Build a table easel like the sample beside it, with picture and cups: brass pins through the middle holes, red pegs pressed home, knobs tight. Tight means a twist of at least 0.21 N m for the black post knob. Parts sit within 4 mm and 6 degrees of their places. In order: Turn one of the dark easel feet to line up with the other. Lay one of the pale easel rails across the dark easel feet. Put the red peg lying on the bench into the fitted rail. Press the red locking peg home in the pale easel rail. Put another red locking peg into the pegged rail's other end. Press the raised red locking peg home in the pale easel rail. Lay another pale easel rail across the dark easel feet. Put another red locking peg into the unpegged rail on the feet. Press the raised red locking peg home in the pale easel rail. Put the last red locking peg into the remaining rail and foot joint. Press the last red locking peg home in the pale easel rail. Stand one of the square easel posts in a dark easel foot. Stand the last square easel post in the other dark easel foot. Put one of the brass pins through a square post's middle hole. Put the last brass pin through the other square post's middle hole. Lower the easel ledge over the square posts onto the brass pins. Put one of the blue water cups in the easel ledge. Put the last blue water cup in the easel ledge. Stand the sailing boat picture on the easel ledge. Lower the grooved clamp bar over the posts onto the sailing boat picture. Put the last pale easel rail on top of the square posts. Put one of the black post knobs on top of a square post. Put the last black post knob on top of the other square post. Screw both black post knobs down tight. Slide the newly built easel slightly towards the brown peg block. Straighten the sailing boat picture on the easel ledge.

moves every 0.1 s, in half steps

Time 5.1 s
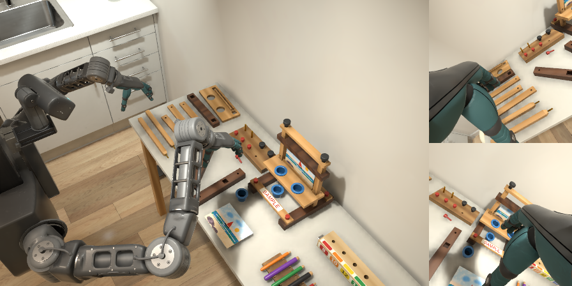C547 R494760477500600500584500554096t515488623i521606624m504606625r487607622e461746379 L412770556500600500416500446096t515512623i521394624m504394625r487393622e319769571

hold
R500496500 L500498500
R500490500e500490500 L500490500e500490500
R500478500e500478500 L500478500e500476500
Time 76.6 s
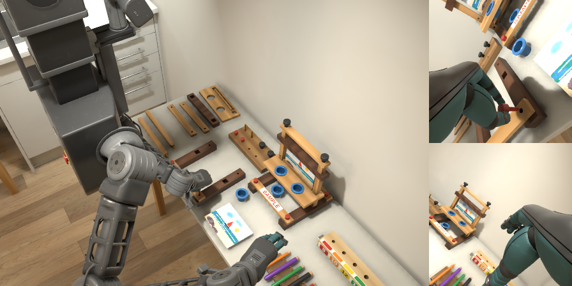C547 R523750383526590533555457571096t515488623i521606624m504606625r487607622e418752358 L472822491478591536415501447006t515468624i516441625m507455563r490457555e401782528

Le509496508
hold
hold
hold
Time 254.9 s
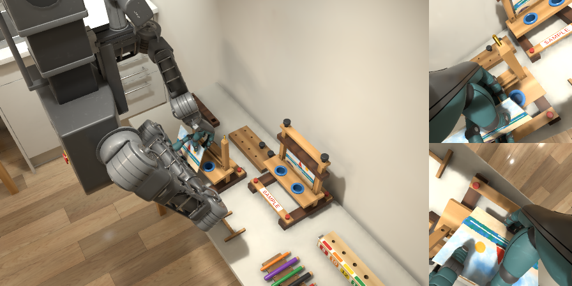C547 R464798520576534555473594479096t515483620i521610622m504608624r487609621e483773433 L474787512473594481424467444017t515469624i524437625m506437625r490459566e427716587

Lt500496500i500504500m500504500
Lt500496500i500504500m500504500
Lt500496500i500504500m500504500
Lt500496500i500504500m500504500
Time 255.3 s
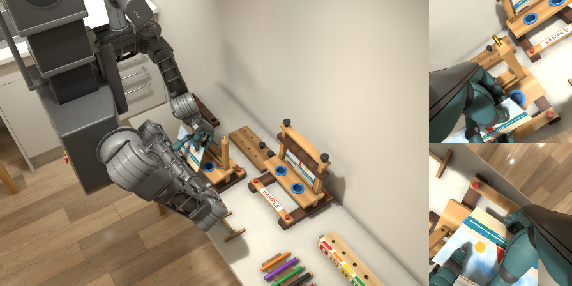C547 R464798520576534555473594479096t515483620i521610622m504608624r487609621e483773433 L474787512473594481424467444008t515464624i524442625m506442625r490459566e427716587

Lt500496500i500504500m500504500
Lt500496500i500504500m500504500
Li500505500m500505500
Lt500496498i500501499m500501499
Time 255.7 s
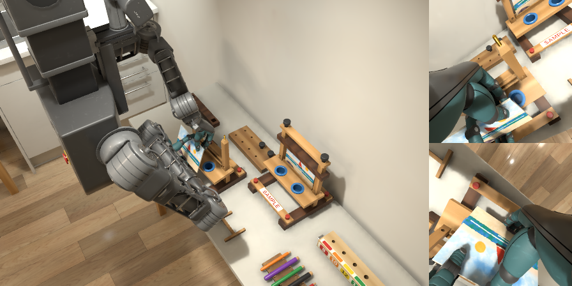C547 R464798520576534555473594479096t515483620i521610622m504608624r487609621e483773433 L474787512473594481424467444001t515462625i524446626m507446626r490459566e427716587

Lt501489496i499503498m499503498r500500498
Lt501483493i498505497m499506496r500500497
Lt501483493i498508497m499507496r500500497
Lt502484494r500500497
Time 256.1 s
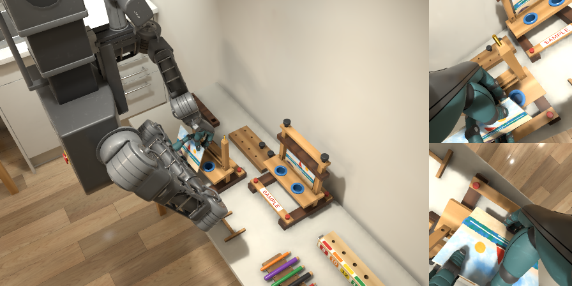C547 R464798520576534555473594479096t515483620i521610622m504608624r487609621e483773433 L474788512473594481424467444000t515460624i524445625m506445625r490459563e427716587

Lt502485494r500500497
Lr500500497
Lr500500497
Rt500504501i500493502m500498500
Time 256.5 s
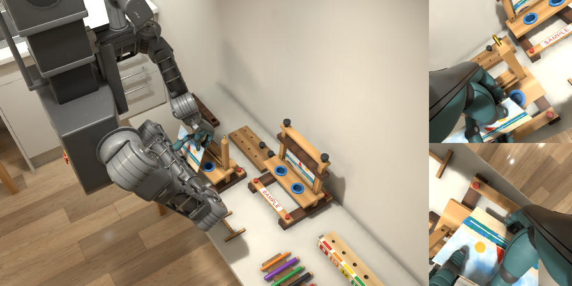C547 R464798520576534555473594479096t515483620i521610622m504608624r487609621e483773433 L474788512473594481424467444000t515460624i524446625m506446625r490459560e427716587

Rt500501500i500498501m500499500r500499500 Lr500499497
Rt500499499i500501499m500501499r500501499
Rt500497498i500503498m500503498r500504498
Rt500495498i500505497m500505497r500505497 Lr500499499
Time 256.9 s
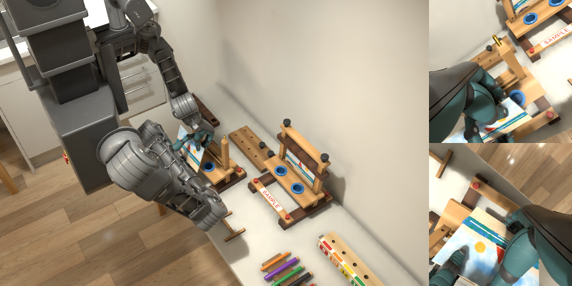C547 R464798520576534555473594479096t515481619i521611621m504609623r487610620e483773433 L474787512473594481424467444000t515460624i524446625m506446625r490458557e427716587

Rt501488492i500514490m500515490r500513491
Rt500491495i500511492r500512491
Rt497494496
Rt499496497
